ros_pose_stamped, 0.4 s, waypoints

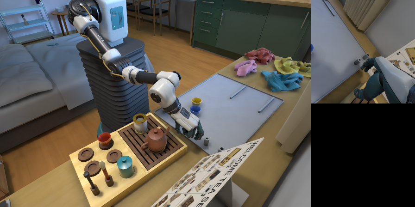R 700 -220 71, 1 0 -100, 96 29 1, 60, tips 15 10 124, 24 84 125, 6 84 125, -10 40 66, -22 39 60. Base. Camera 925 -660 631, -51 58 -63, 77 64 -4
pose: {position: {x: 0.7001, y: -0.2202, z: 0.0714}, orientation: {x: 0.597, y: 0.802, z: 0.002, w: 0.002}}
gripper: {position: 0.0595}
thumb: {thumb_x: 0.0155, thumb_y: 0.0096, thumb_z: 0.1241}
index: {index_x: 0.0241, index_y: 0.0840, index_z: 0.1253}
middle: {middle_x: 0.0065, middle_y: 0.0842, middle_z: 0.1254}
ring: {ring_x: -0.0101, ring_y: 0.0399, ring_z: 0.0656}
little: {little_x: -0.0217, little_y: 0.0390, little_z: 0.0599}
base: {forward: 0.0000, left: 0.0000, turn_left: 0.000}

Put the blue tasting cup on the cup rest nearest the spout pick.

pose: {position: {x: 0.7018, y: -0.2219, z: 0.0698}, orientation: {x: 0.598, y: 0.802, z: 0.002, w: 0.000}}
index: {index_x: 0.0241, index_y: 0.0849, index_z: 0.1253}
ring: {ring_x: -0.0101, ring_y: 0.0399, ring_z: 0.0658}
little: {little_x: -0.0210, little_y: 0.0390, little_z: 0.0592}
base: {forward: -0.0315, left: 0.0195, turn_left: 0.067}
